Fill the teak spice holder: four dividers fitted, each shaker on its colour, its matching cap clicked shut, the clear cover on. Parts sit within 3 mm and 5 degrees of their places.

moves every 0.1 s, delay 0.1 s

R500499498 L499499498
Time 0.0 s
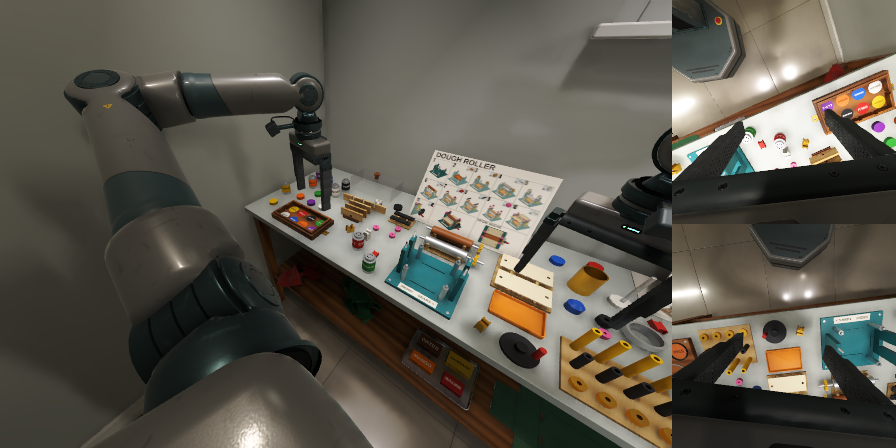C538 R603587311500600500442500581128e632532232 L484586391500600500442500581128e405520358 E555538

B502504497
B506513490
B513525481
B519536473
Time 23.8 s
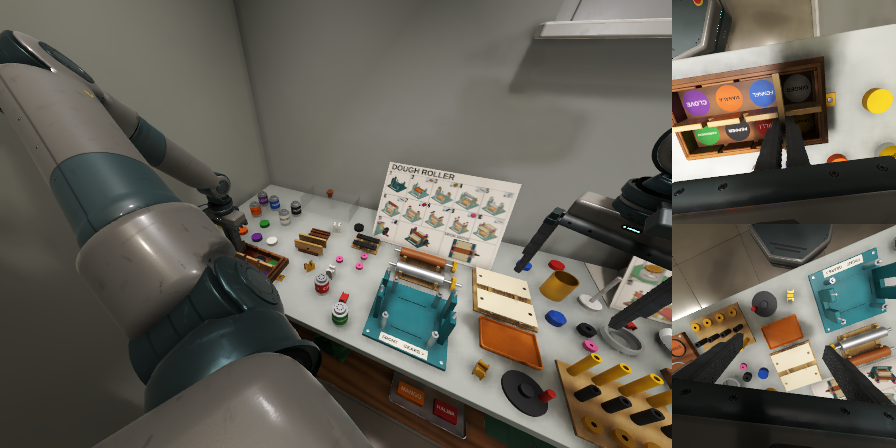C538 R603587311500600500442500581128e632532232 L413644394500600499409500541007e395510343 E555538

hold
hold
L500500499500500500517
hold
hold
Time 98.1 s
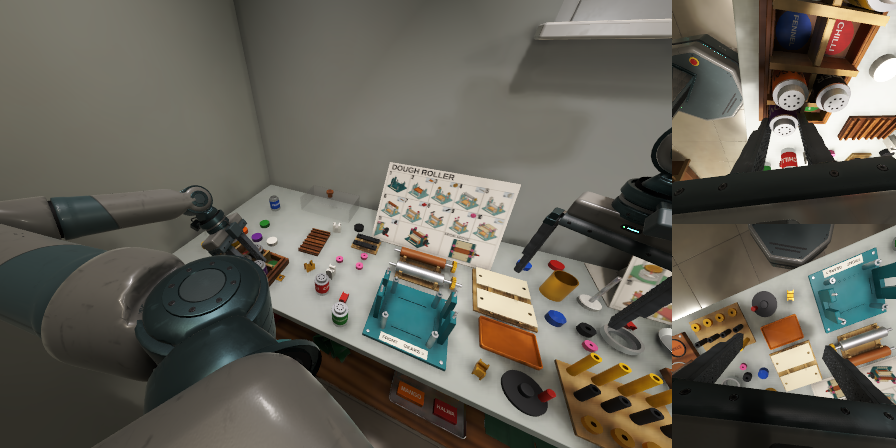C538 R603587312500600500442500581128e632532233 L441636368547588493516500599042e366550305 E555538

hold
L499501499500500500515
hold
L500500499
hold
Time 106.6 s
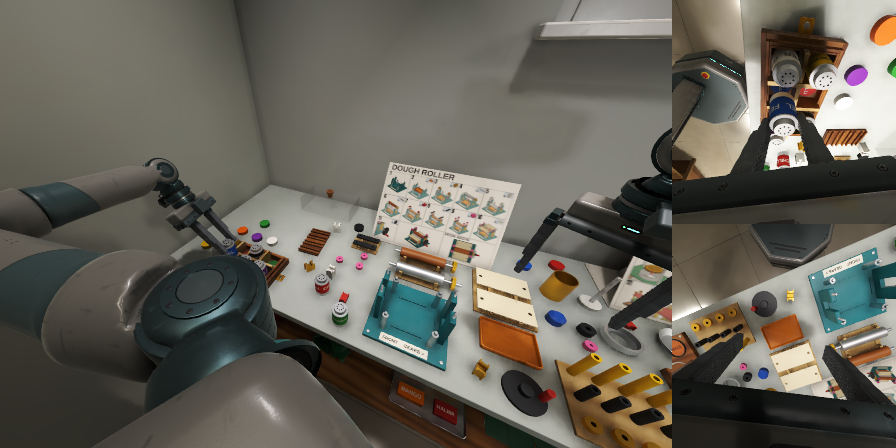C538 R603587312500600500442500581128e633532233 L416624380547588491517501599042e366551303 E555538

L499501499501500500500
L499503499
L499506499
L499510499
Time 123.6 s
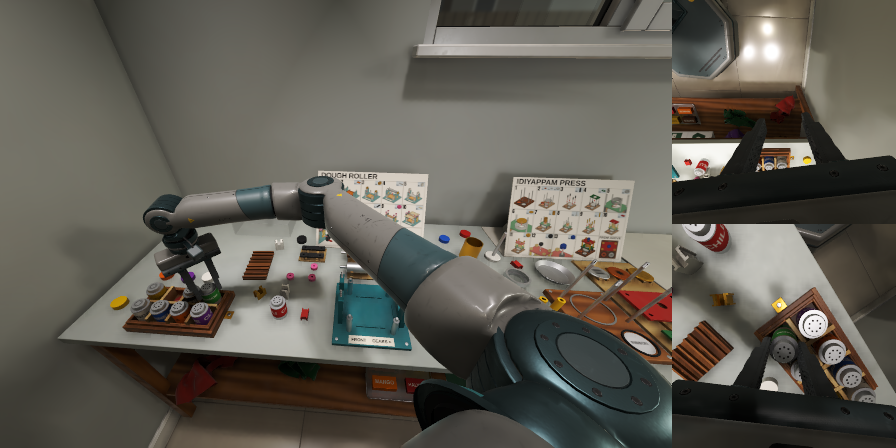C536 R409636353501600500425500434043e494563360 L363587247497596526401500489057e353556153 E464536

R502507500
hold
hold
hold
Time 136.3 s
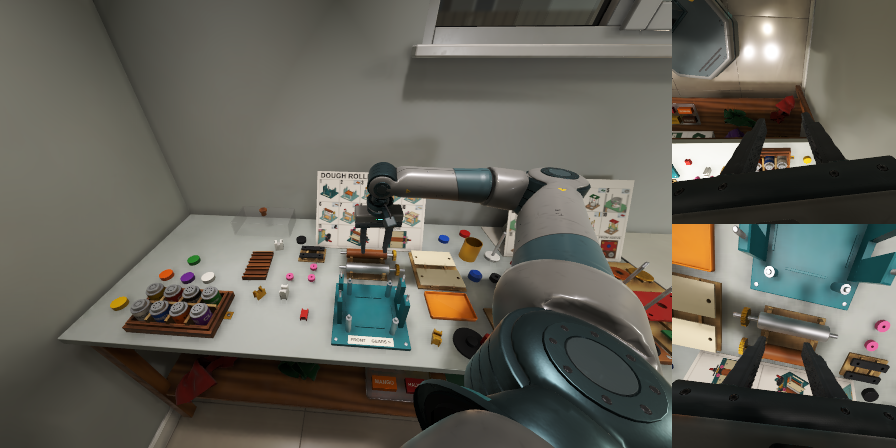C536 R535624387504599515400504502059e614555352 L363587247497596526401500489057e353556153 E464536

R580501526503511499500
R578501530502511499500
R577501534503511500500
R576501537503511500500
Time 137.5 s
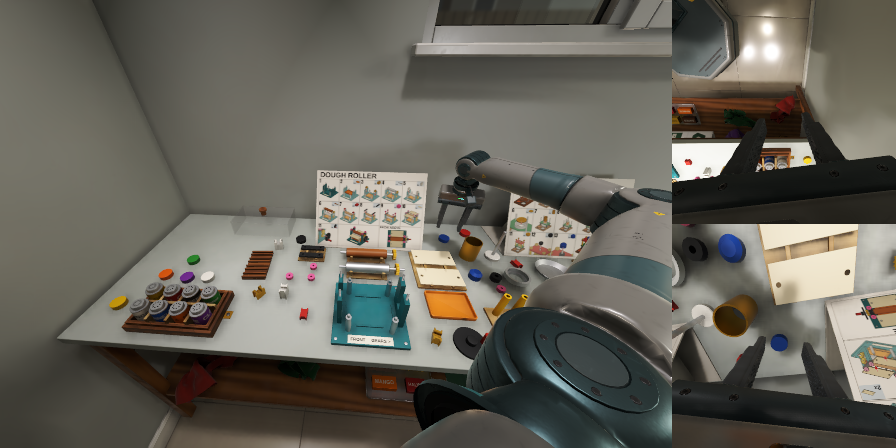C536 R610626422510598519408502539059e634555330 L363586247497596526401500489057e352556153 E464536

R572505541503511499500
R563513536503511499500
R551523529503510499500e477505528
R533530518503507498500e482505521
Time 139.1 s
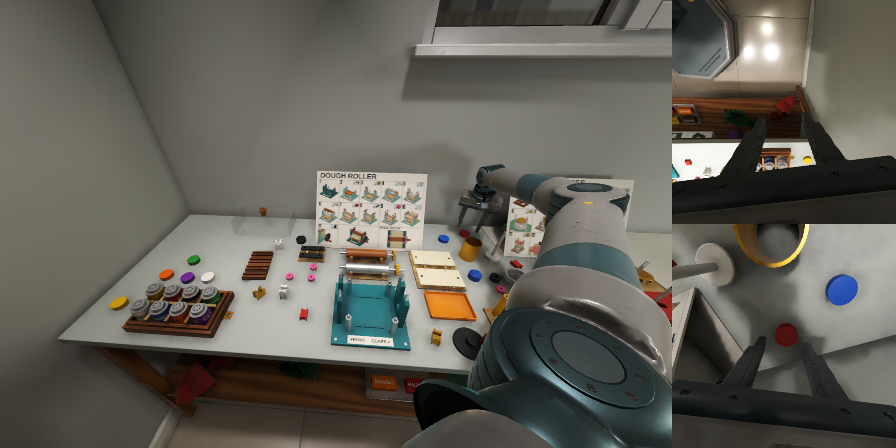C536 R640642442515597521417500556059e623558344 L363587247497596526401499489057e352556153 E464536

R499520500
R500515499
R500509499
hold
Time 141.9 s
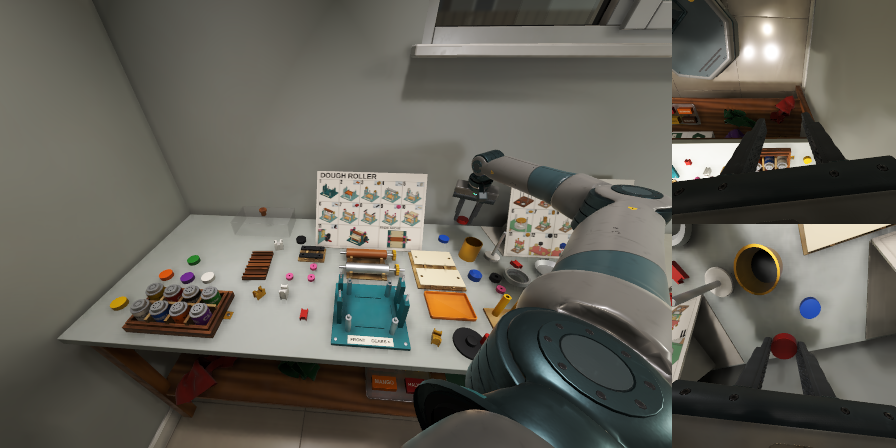C536 R625627434513596524411501546040e631556335 L363587247497597526401499489057e352556153 E464536

R427499456499489501500
R427500456499489501500e506503492 Le500499501
R427500456499489501500
R427500456499489501500
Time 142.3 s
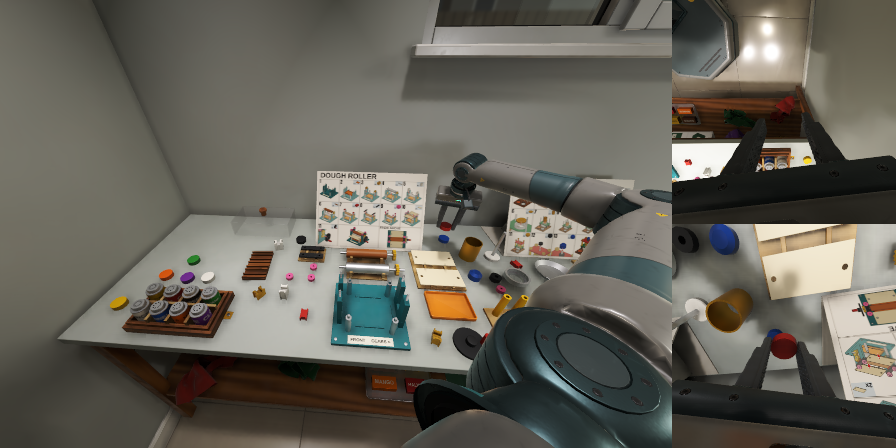C536 R602626421510596525406501535040e635555329 L363587247497597526401500489057e352556153 E464536

R427500456499488501500
R427501456499488501500
R427501456499488501500
R426501458498489501500
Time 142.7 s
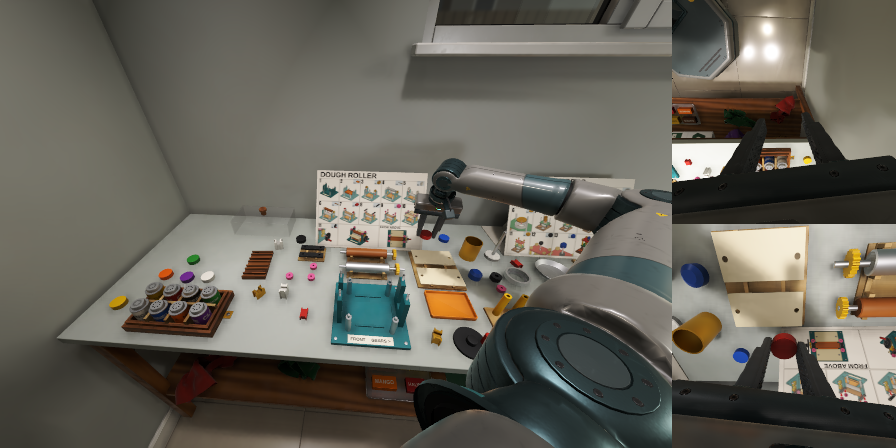C536 R578625407507596526403501523040e635555330 L363586247497597526401500489057e352555153 E464536

R425500461498489501500
R422501466498489501500e467500539
R421501470499489500500e460499544 Le498503502
R420500475500489501500e453498547
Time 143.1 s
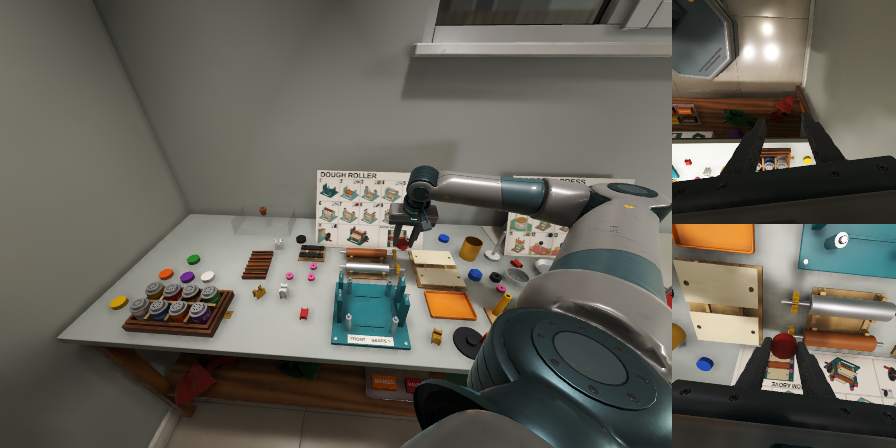C536 R554626395503597526401501511040e628556339 L363586247497597526401499489057e353555153 E464536

R420500478500489500500e447498548
R420499480500489501500e441498547
R419499481499489501500
R419499481500488501500
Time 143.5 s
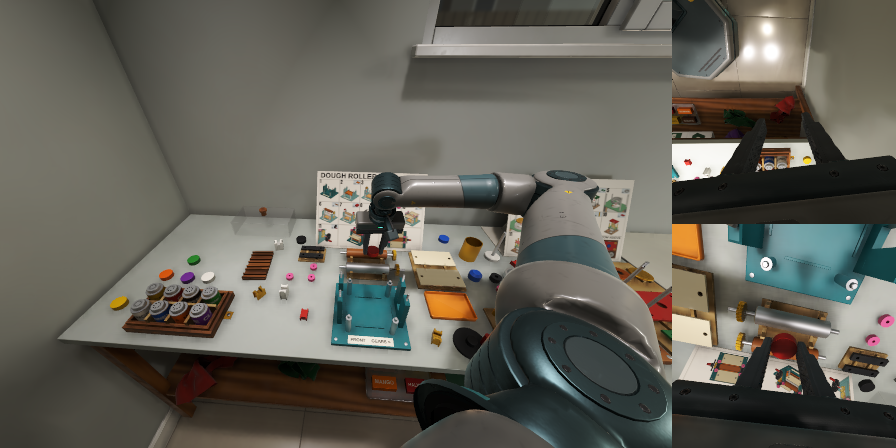C536 R528626387500597526400501498040e611556354 L363587247497597526401499489057e353556153 E464536

R419499481500488501500
R420499481500489500500
R420499481500489500500e423499530
R419499481500489501500e421498525
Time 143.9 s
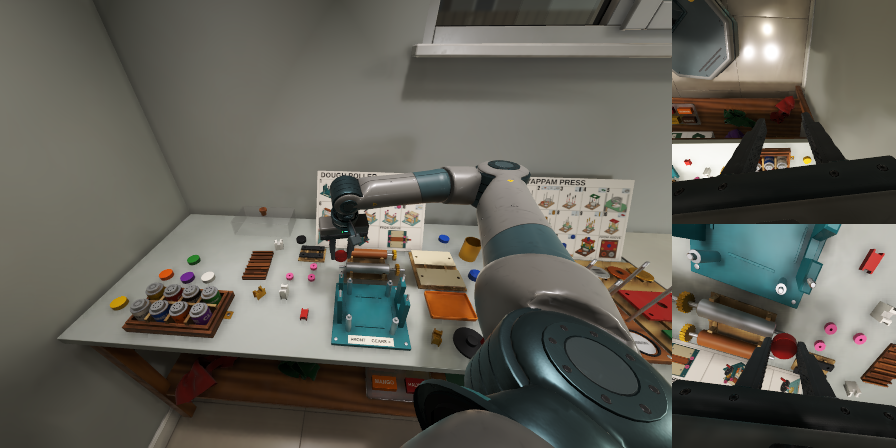C536 R501626381497597526401500485040e588556367 L363587247497597526401499489057e353556153 E464536

R419499482500489501500
R419499481500489501500
R420499481500489501500
R420499481500489501500
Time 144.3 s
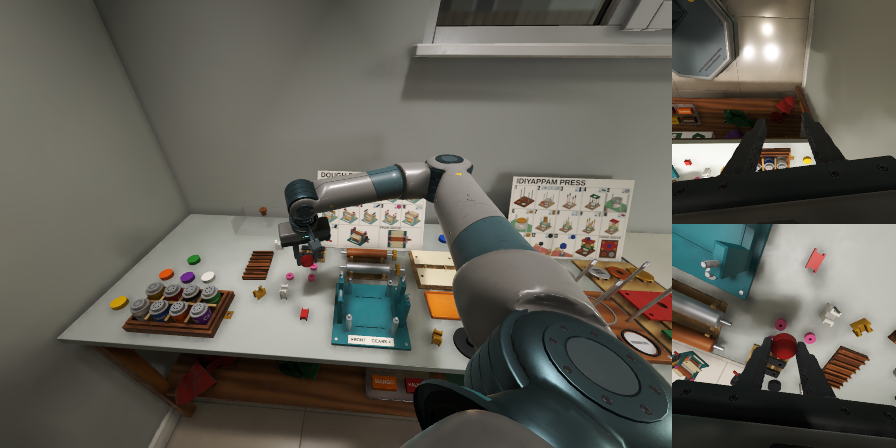C536 R475626376494597525404501473040e563555374 L363587247497597526401500489057e353556153 E464536

R420499481500489501500
R420499482500489501500
R420499482501489501500e425498491
R420499482501488501500e425498486
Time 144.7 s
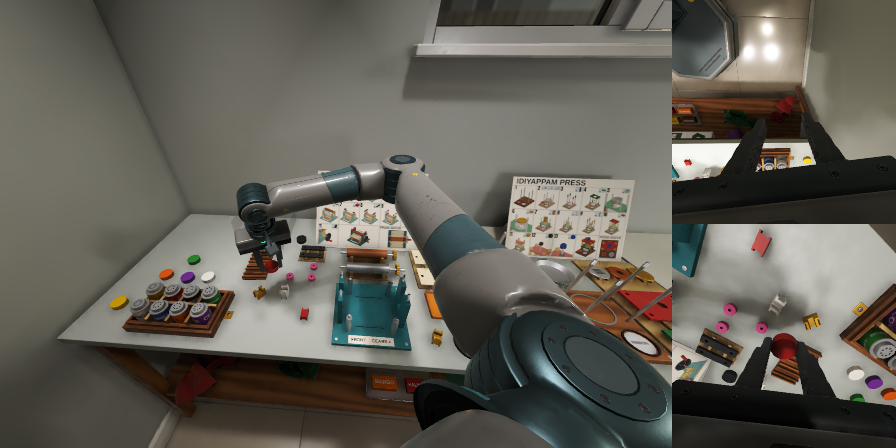C536 R448626370491597523408501462040e537556375 L363587247497597526401500489057e353556153 E464536

R420498482501488501500
R420498482500489501500
R420499482500489502500
R421499482501489502500
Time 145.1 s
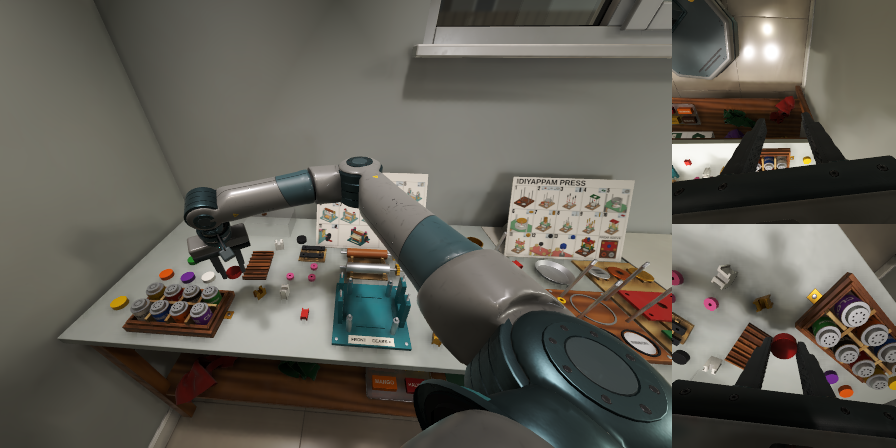C536 R422626364488597522413501450040e513555369 L363587247497597526401500489057e353556153 E464536

R422499483501489502500
R427498484501490502500
R435499486501491501500
R450502489501493501500
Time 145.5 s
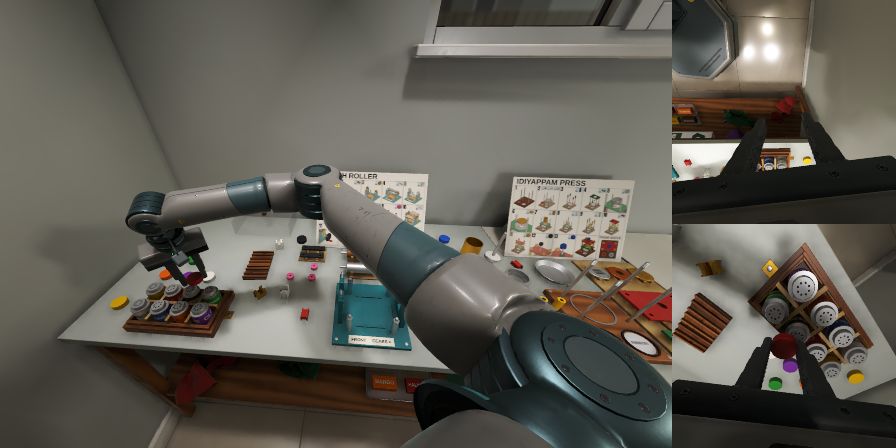C536 R396627358485597520420500440040e490556358 L363587247497597526401500489057e353556153 E464536

R464504493501495501500
R480503497
hold
R498500500
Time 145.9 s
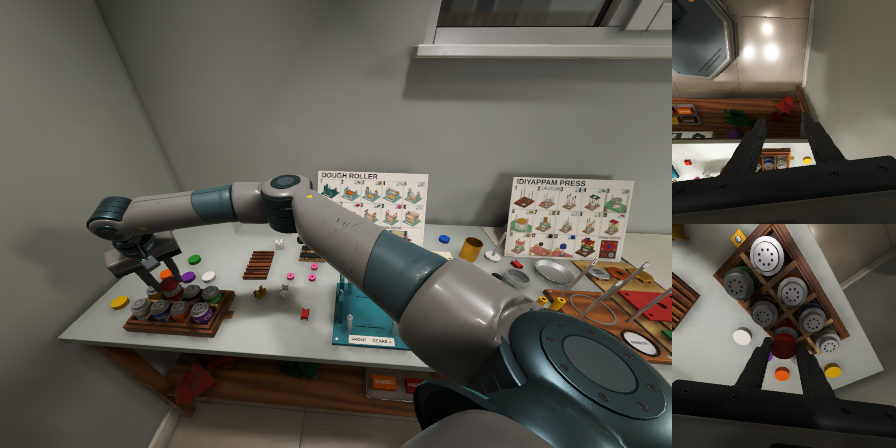C536 R382628355484597519424500435040e478557349 L364587247497596526401500489057e354556153 E464536

R501499500500500501500
hold
hold
hold
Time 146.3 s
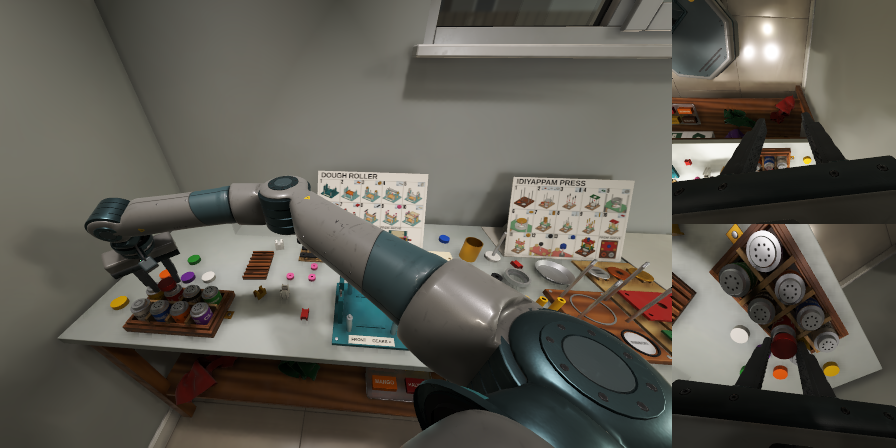C536 R381628355483597519424500435040e478558349 L363587247497596526401500489057e353556153 E464536

hold
hold
R503499500
hold
R503500500
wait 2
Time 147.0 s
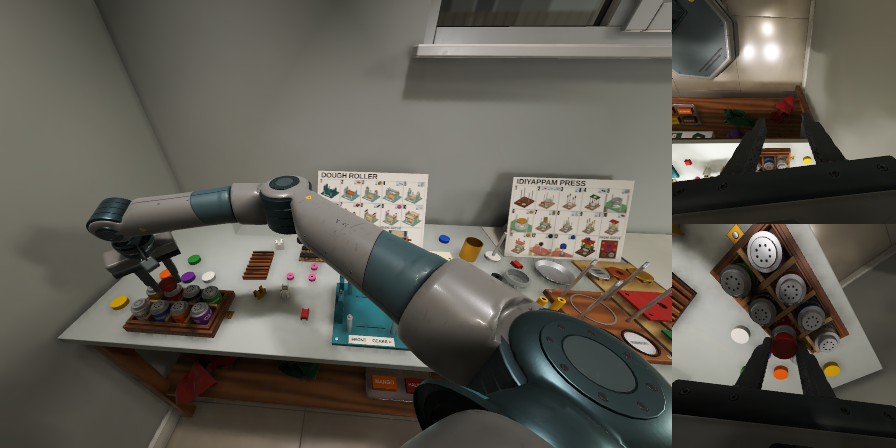C536 R381628355483597519424500435040e478558349 L363587247497596526401500489057e353556153 E464536

hold
R502500500
R503502501500499500500
R503505501
R502508500
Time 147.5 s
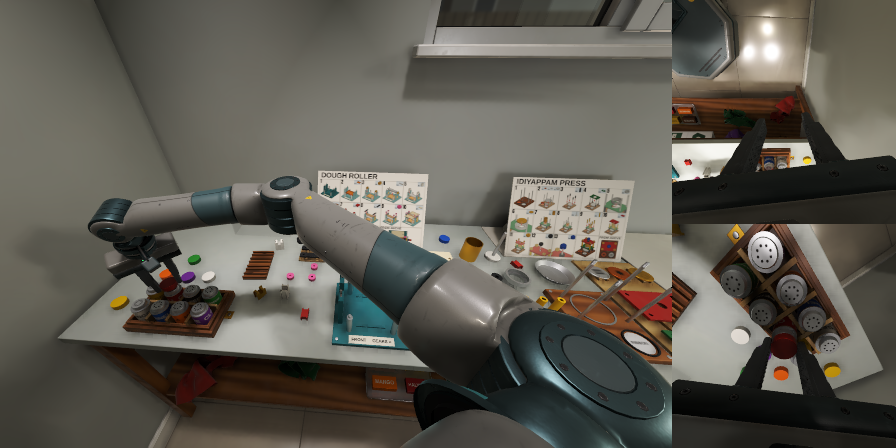C536 R382629355483597519425500434040e478558350 L363587247497596526401500489057e353556153 E464536

R502511500
R501512499
R501512499
R501511499
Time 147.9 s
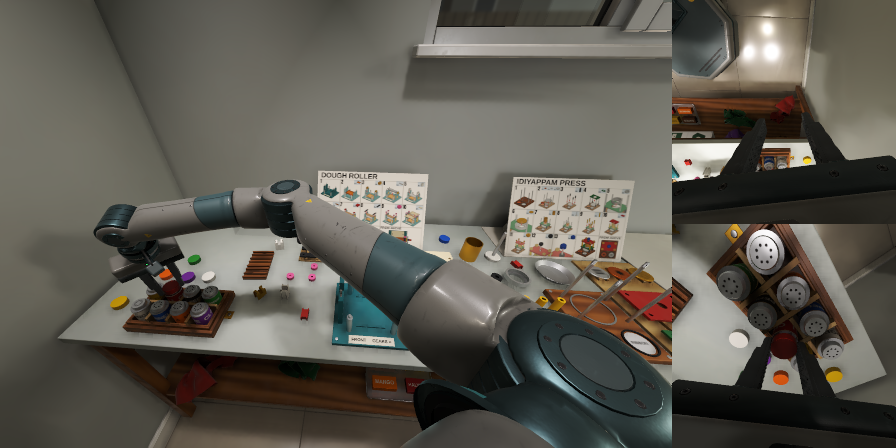C536 R382633355483597519425500434040e478560349 L363587247497596526401500489057e353556153 E464536

R502509500
R502510500
hold
hold
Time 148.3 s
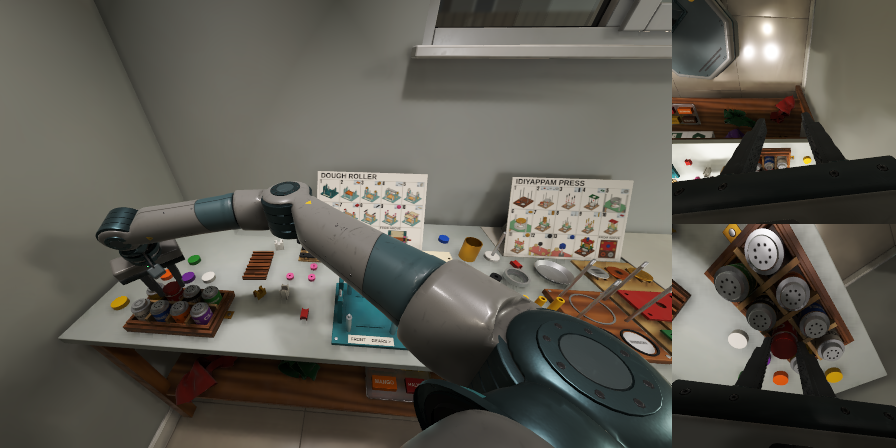C536 R381633356482596520425500434040e478561350 L363587247497596526401500489057e353556154 E464536

R502505500
R502501500
R502500500
hold
hold
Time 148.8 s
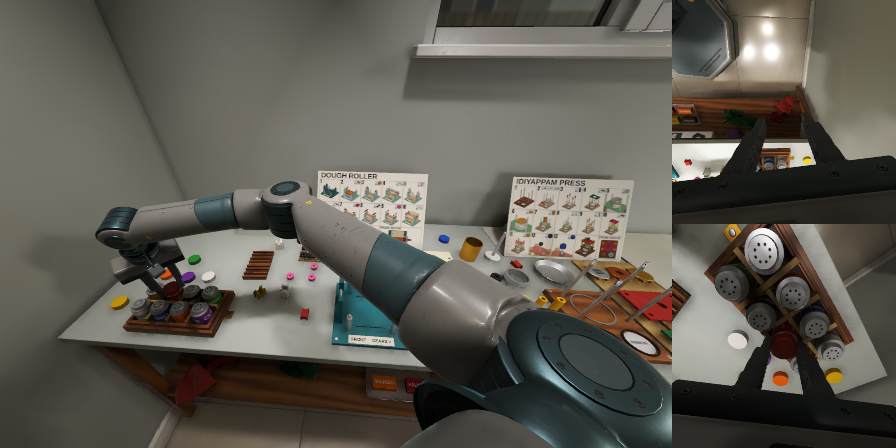C536 R382633355482597520425500434040e478561350 L363587247497596526401500489057e353556154 E464536

R502499499500500500500
hold
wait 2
R501499500500500500514
hold
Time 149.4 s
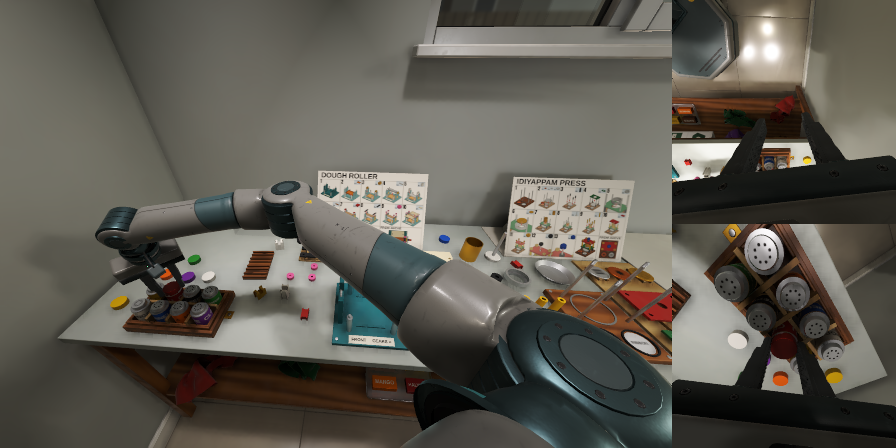C536 R382633355482596520425500434040e479561350 L363587247497596526401500489057e353556153 E464536

hold
hold
R502497499
R502487499
R503474500500500499500
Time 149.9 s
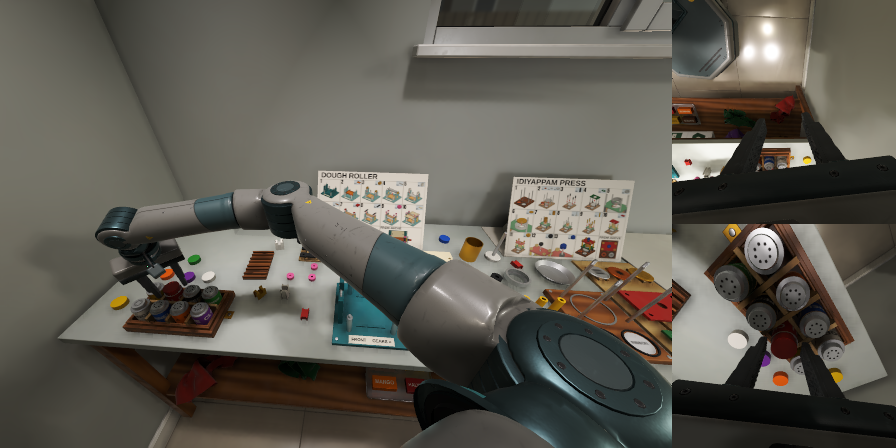C536 R382633355483596520425500434054e478561349 L363587247497596526401500489057e353556153 E464536

R516465503499503499500
R534464507499505500500
R553473512498508500500
R566484515497510500500
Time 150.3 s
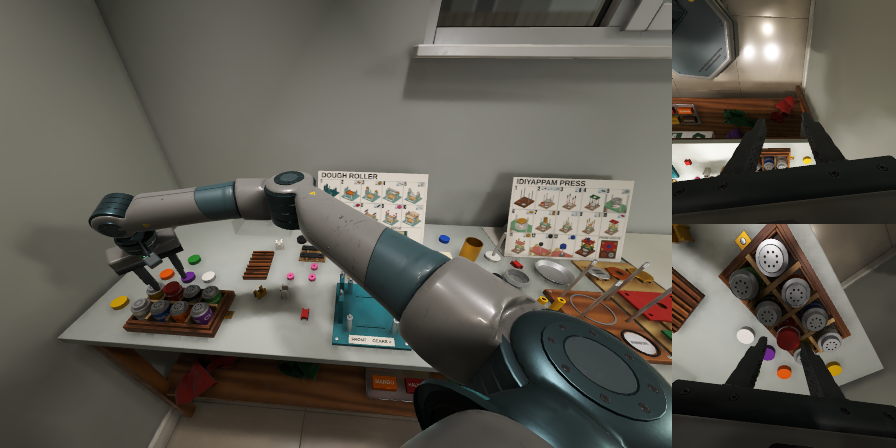C536 R386624356484597520423500436054e482555353 L364587247497596526401500489057e354556153 E464536

R573494517497511499500
R576499517497511499500
R576501517497511499500
R577502516497511499500
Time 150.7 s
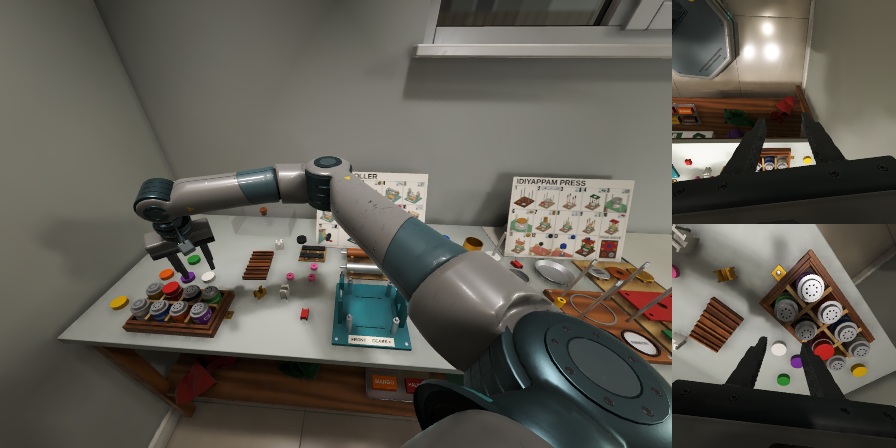C536 R407621361485597519417498445054e501553364 L363587247497596526401500489057e353556153 E464536

R577502516497512499500
R578503517497512499500
R577503517497512499500
R577503517497511499500
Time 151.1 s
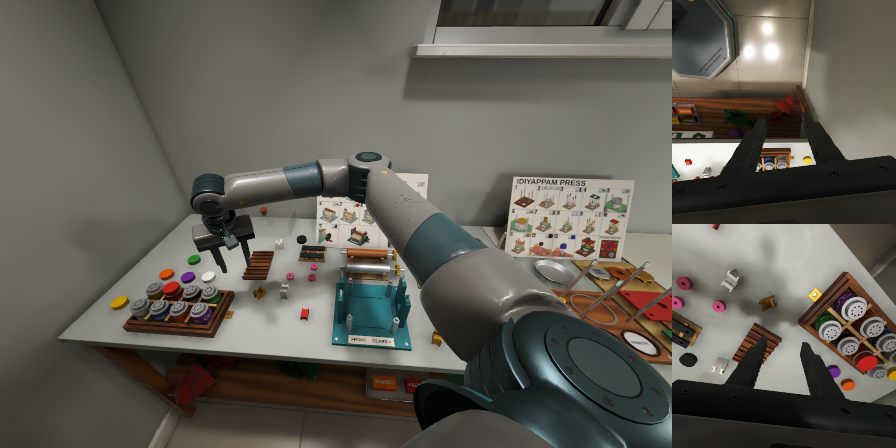C536 R431621367488598518410497456054e523553372 L363587247497596526401500489057e353556153 E464536

R577502516497511499500
R577502516497511499500
R577502516497511499500
R576502516497511499500
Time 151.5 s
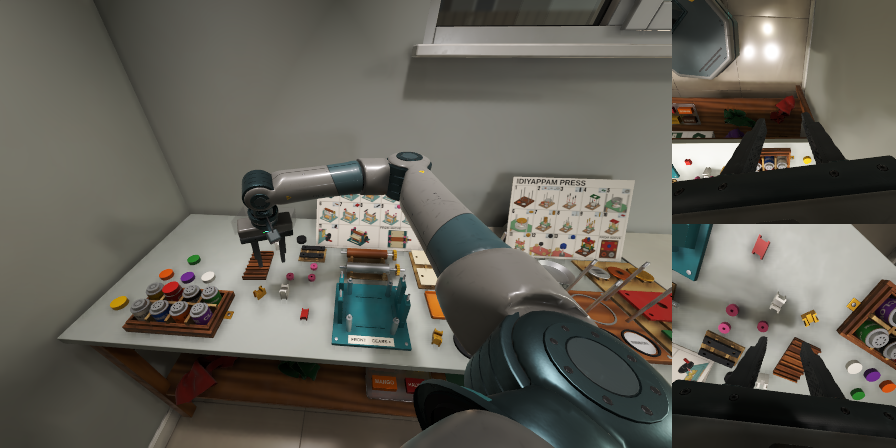C536 R456622372490598517405496468054e546554375 L363587247497596526401500489057e353556153 E464536

R576502516497511499500
R576502516497511500500
R576503516497511500500e570501483
R576502516498512499500e567499480
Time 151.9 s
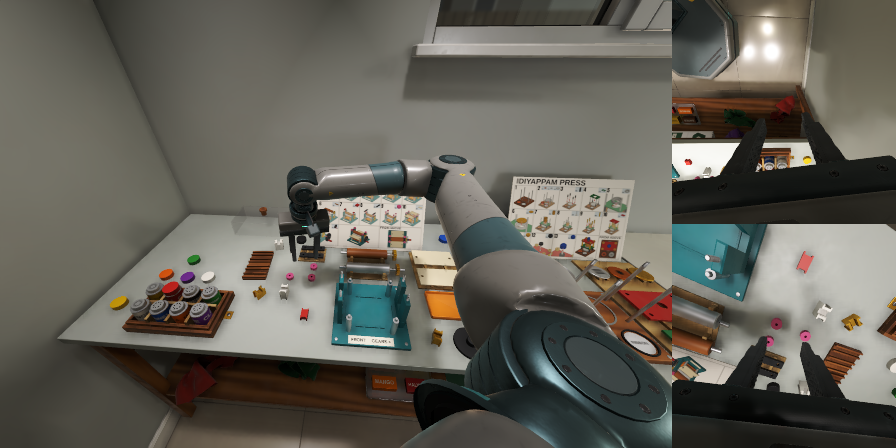C536 R480623378492599515402495480054e570555373 L363587247497596526401500489057e353556153 E464536

R575502516498512499500e565499476
R575502516498511499500e562500473
R575502516497511499500e561501470
R575502516497511499500e557501468
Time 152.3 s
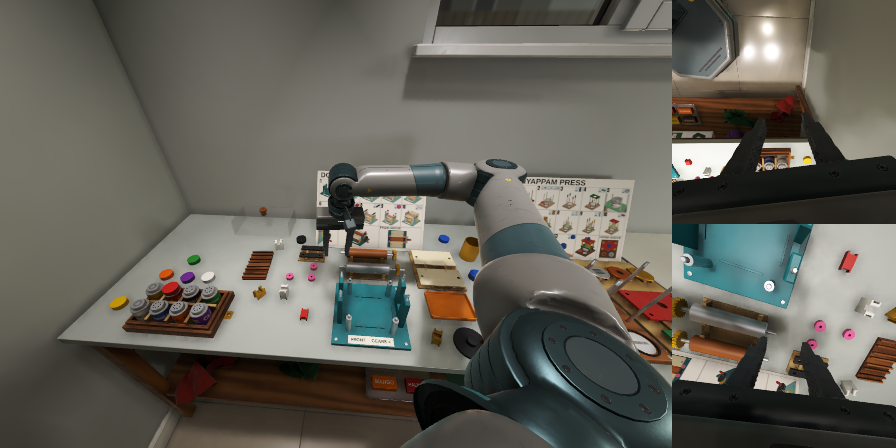C536 R504624384494599513400495493054e593555365 L363587247497596526401500489057e353556153 E464536

R575502516497511500500e554500466
R575502516498511500500
R575501516498511499500
R575501515498511499500
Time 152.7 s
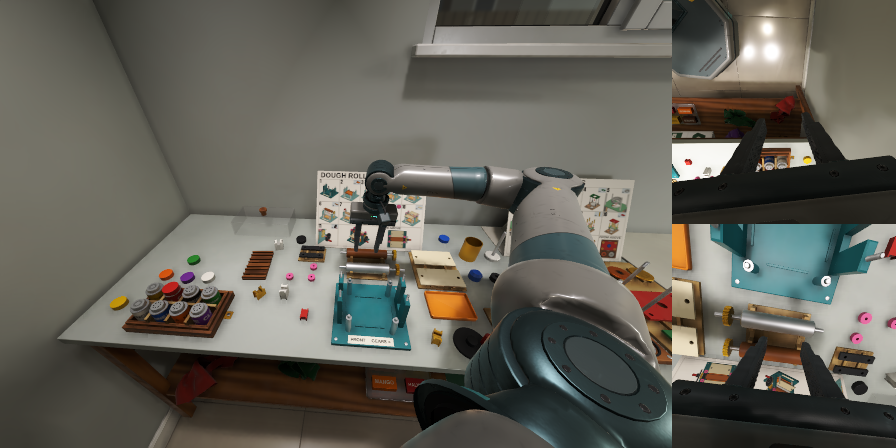C536 R528625389496599510400495505054e612555354 L363587247497596526401500489057e353556153 E464536

R575501515498511499500
R575502515498511499500
R575502516498511499500
R574502517498511499500
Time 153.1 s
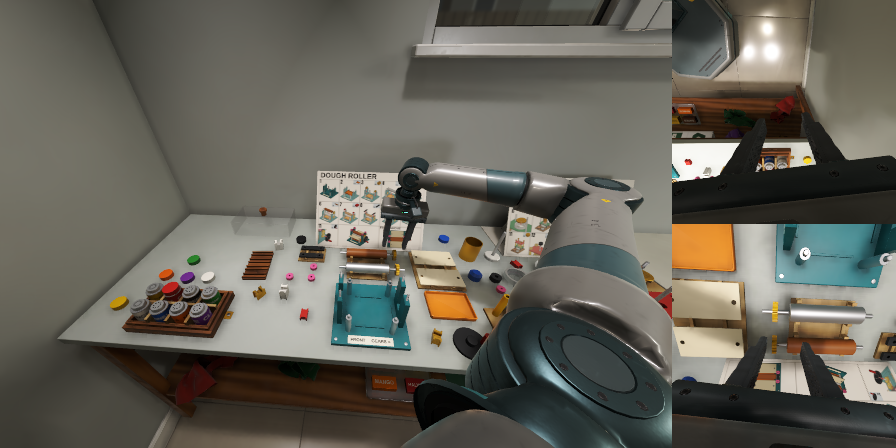C536 R553626395497600508402496518054e625555342 L363587247497596526401500489057e353556153 E464536

R573501520498511500500
R572501524498511500500
R569501530498512499500
R565501536498512499500
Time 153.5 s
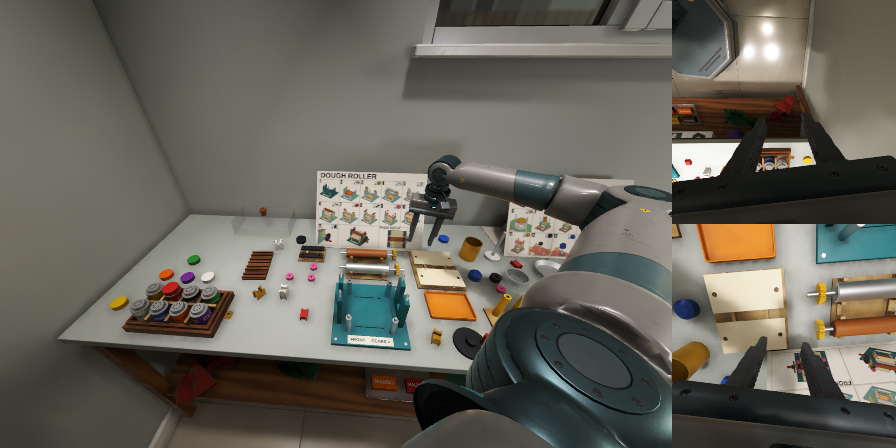C536 R576626402498600505405496530054e633555333 L363587247497596526401500489057e352556153 E464536

R560501544498511499500
R556502549498511499500
R553504552498511499500
R550507551499511499500
